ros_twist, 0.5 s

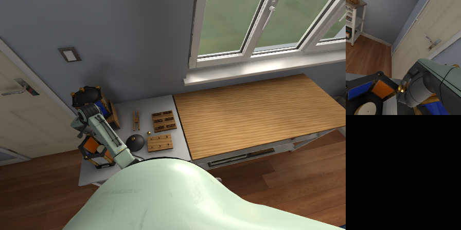R 571 406 929, 0 0 -100, 46 89 0, 11, tips 19 35 149, 21 78 150, 8 53 84, -13 50 76. Base. Camera 101 -13 1667, 56 -10 -82, -18 -98 0

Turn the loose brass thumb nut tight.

twist: {linear: {x: 0.000, y: 0.000, z: 0.000}, angular: {x: 0.00, y: 0.00, z: 0.00}}
gripper: {position: 0.002}
thumb: {thumb_x: -0.038, thumb_y: 0.018, thumb_z: -0.001}
index: {index_x: 0.034, index_y: -0.018, index_z: -0.001}
middle: {middle_x: 0.000, middle_y: 0.000, middle_z: 0.000}
ring: {ring_x: 0.000, ring_y: 0.000, ring_z: 0.000}
cmd_vel: {linear: {x: 0.000, y: 0.000}, angular: {z: 0.000}}
